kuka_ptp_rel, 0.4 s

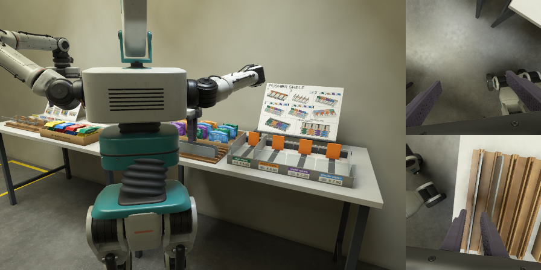R joints 108 59 -117 126 -89 76 13, 359 -244 101, 0 0 -100, 79 -61 0, 28. L joints -23 125 35 107 123 -87 34, 396 332 291, 0 0 -100, 0 -100 0, 128. Torso joints 362. Base. Camera -916 -37 531, 93 -19 -30, -20 -98 2

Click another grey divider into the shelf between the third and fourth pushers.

R: PTP_REL {A1 -4.51, A2 -1.40, A3 -4.30, A4 -1.21, A5 -6.34, A6 -5.75, A7 1.25}
L: PTP_REL {A1 0.09, A2 0.05, A3 0.05, A4 0.00, A5 0.08, A6 -0.09, A7 0.04}
